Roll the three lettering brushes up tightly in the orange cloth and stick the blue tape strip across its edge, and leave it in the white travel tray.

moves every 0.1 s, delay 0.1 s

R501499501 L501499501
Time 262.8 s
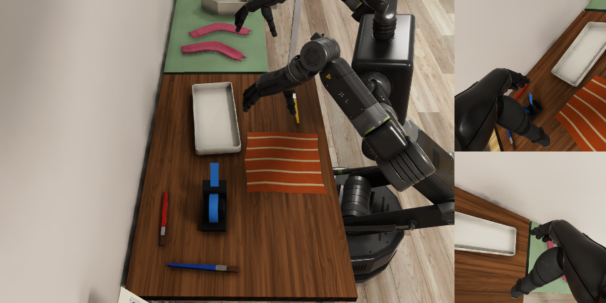C547 R522691557500600500405500530096t515488623i521606624m504606625r487607622l472604602e572659623 L527692469500600500595500470096t515512623i521394624m504394625r487393622l472396602e596681409

B498502500
B494509501
B489518502
B484526503
B478534504
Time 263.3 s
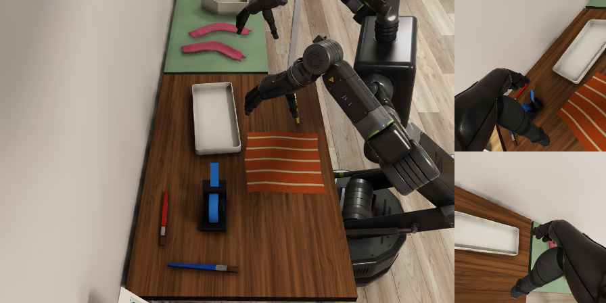C547 R524691550500600500404500530096t515488623i521606624m504606625r487607622l472604602e573659615 L530692461500600500595500470096t515512623i521394624m504394625r487393622l472396602e599682401

B473542504
B470547505
B467551505
B465555506
B464557506
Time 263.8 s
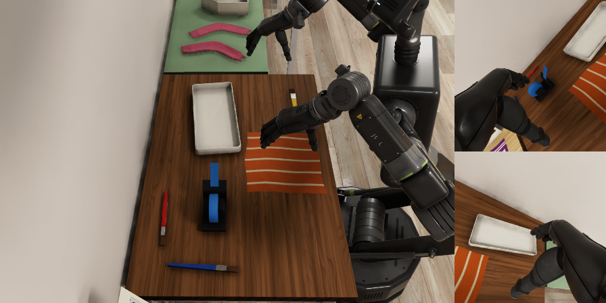C547 R532691517500600500404500528096t515488623i521606624m504606625r487607622l472604602e580659584 L539693429500600500596500472096t515512623i521394624m504394625r487393622l472396602e609682371

B463557506
B464556506
B465554506
B468550506
B471545505
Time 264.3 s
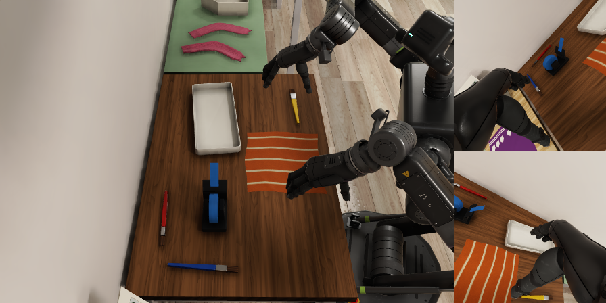C547 R542691481500600501403500526096t515488623i521606624m504606625r487607622l472604602e588659550 L552693393500600500597500474096t515512623i521394624m504394625r487393622l472396602e622681337

B475539504
B479533503
B485524502
B491515502
B496507501
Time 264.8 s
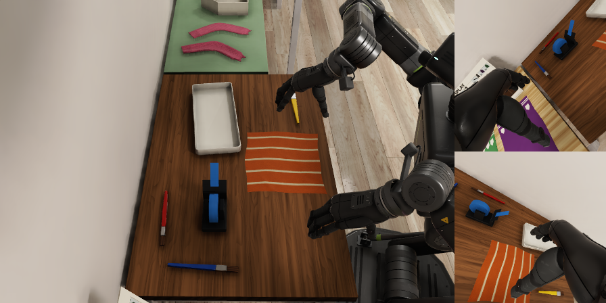C547 R548691461500600501403500525096t515488623i521606624m504606625r487607622l472604602e593659532 L558693373500600501597500475096t515512623i521394624m504394625r487393622l472396602e629681319

hold
hold
hold
hold
hold
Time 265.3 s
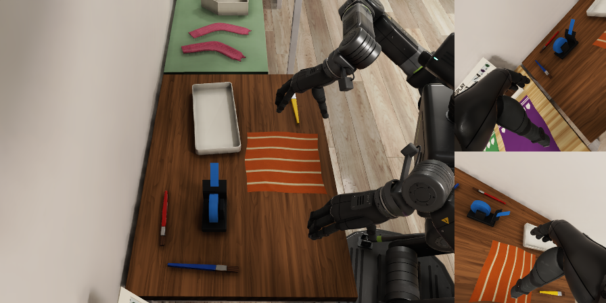C547 R547691462500600500403500525096t515488623i521606624m504606625r487607622l472604602e593659531 L558693374500600500597500475096t515512623i521394624m504394625r487393622l472396602e629682318

hold
hold
hold
hold
hold
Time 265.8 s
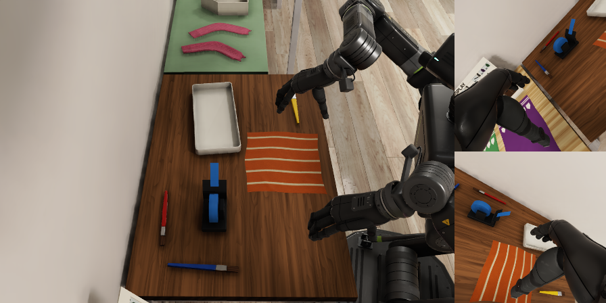C547 R547691462500600500403500525096t515488623i521606624m504606625r487607622l472604602e593659531 L558693374500600500597500475096t515512623i521394624m504394625r487393622l472396602e629682318

hold
Ri501500500r500494501l500499500
Ri502500500m501500500r500467498l502482507
Rm502500500r502438474l505451500
Ri502500500m502500500r502444453l507437475
Rr503467451l505454453
Rr502492471l503482460
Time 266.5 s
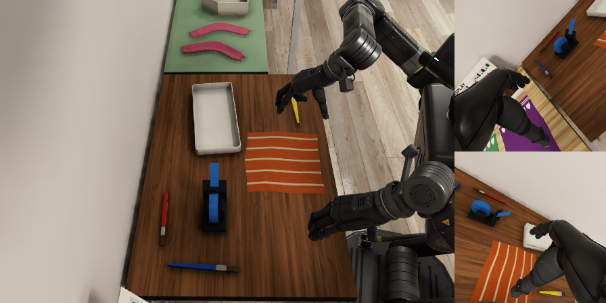C547 R548691462500600500403500525096t515488623i524605624m506606625r490541580l478539582e593659531 L558693374500600500597500475096t515512623i521394624m504394625r487393622l472396602e629682318

Rl500499479
Rl501500496
Rr500501496l501501496
R501500500498500499500
R503502498495500498500r500500498l500500499
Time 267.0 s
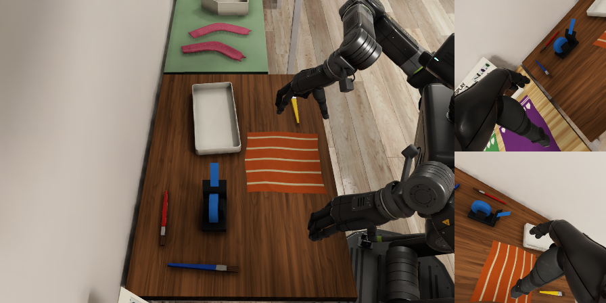C547 R548691461501600500403501525096t515488623i524605624m506606625r490540567l479539560e593660531 L558693374500600500597500475096t515512623i521394624m504394625r487393622l472396602e629682318

R504504495491501496500r500500499l500500499e500503505
R506506493488501494500e501503507
R508506491484502492500l500501500e500506510
R511506488480503490500e500509513
R513504485476504488500e500511515
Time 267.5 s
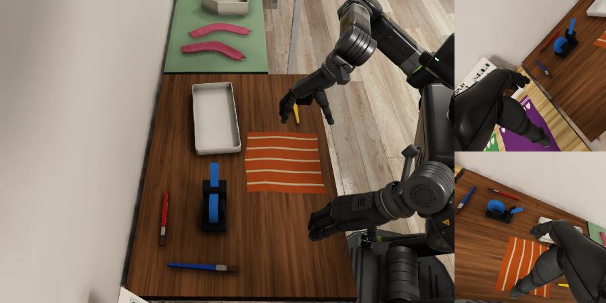C547 R552694456512596475405519525096t515488623i524605624m506606625r490540566l479539560e593663536 L558693374500600500597500475096t515512623i521394624m504394625r487393622l472396602e629682318

R515501484473505485500e501513518
R517495483469507482500e502514520
R518489483466509478500e504515522
R517482484464511475500e503519522
R515475487462514471500e504521523
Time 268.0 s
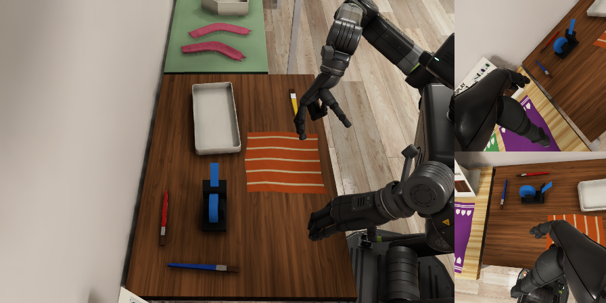C547 R561690444533558425423562514096t515488623i524605624m506606625r490540566l479539560e594670547 L558693374500600500597500475096t515512623i521394624m504394625r487393622l472396602e629682318

R511466492461516467500e507520524
R505458500460517464500e509523526
R497454509458519459500e510525527
R488451519457519455500e515524528
R479453531457519452500e516525526
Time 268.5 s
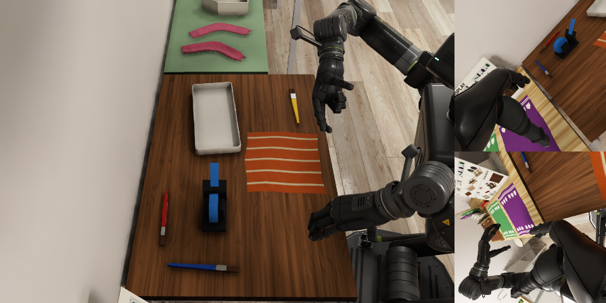C547 R561665444512471405480593470096t515488623i524605624m506606625r490540566l479539560e600682560 L558693374500600500597500475096t515512623i521394624m504394625r487393622l472396602e629682318

R469457543457519449500e518527526
R462468554457519447500e520525524
R455480564456518445500e523525524
R453495571456517445500
R454511578455517444500
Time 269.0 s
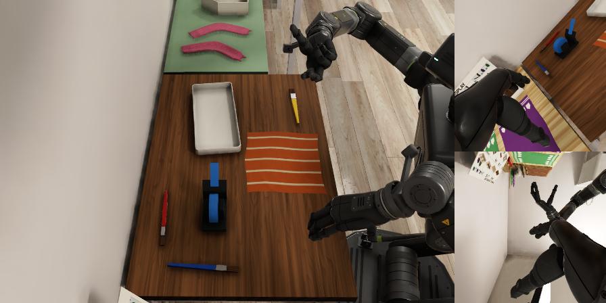C547 R537649475433441456529534410096t515488623i524605624m506606625r490540566l479539560e611694573 L558692374500600500597500475096t515512623i521394624m504394625r487393622l472396602e629682318

R459529580454517444500
R466544578455517446500
R476554574456518448500
R487563570457519449500e530515513
R499567562460520453500e529513511
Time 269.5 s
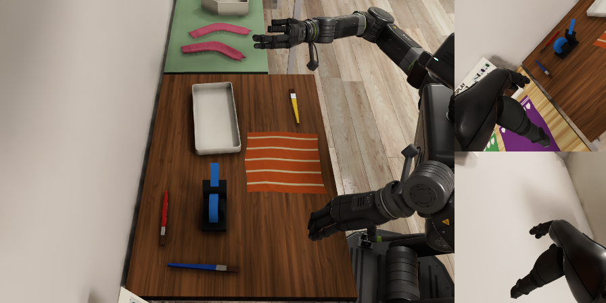C547 R519676517402519507484444419096t515488623i524605624m506606625r490540566l479539560e627703582 L558692374500600500597500475096t515512623i521394624m504394625r487393622l472396602e629682318

R509561555467521458500
R516548549475521464500
R522539542481520468500
R527534536486518470500
R530528530489516472500e516490503
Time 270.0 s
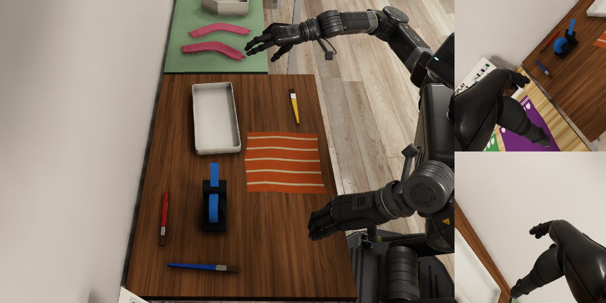C547 R529705542440579514422448465096t515488623i524605624m506606625r490540566l479539560e639704585 L558692374500600500597500475096t515512623i521394624m504394625r487393622l472396602e629682318

R532524525490514474500e515488502
R533519519491512477500e514492502
R533517515491510479500e512494501
R531514512492508481500
R528510508494506484500
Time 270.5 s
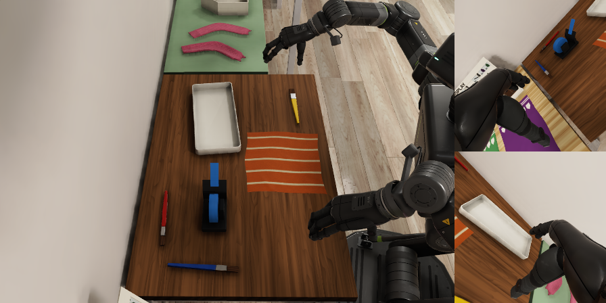C547 R548717552480598507402481490096t515488623i524605624m506606625r490540566l479539560e647700586 L558692374500600500597500475096t515512623i521394624m504394625r487393622l472396602e629682318

R525508506495505486500
R521506504496504489500
R515504503497503491500
R510502501498502494500
R505500500499501497500
